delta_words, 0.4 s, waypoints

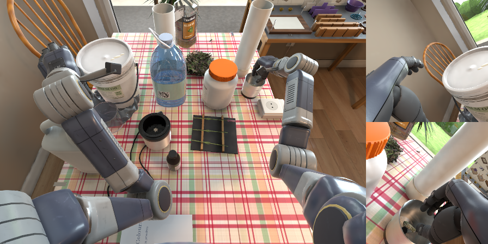R 324 547 586, -3 98 21, -16 -21 96, 22, tips 15 27 125, 21 63 127, 4 64 126, -12 59 121, -28 61 109. L -300 349 386, -25 83 49, 49 55 -68, 96, tips 15 23 117, 21 -117 118, 4 -117 119, -12 -118 115, -28 -114 95. Base. Head 0 57. Camera 657, 0 84 54, 100 0 0

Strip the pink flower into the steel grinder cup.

R left 1 near 2 tipaway 0 open 2t500501500i500503498m500502500r500507500l500506500 L right 0t500500500i500500500m500500500r500500500l500500500 E499500
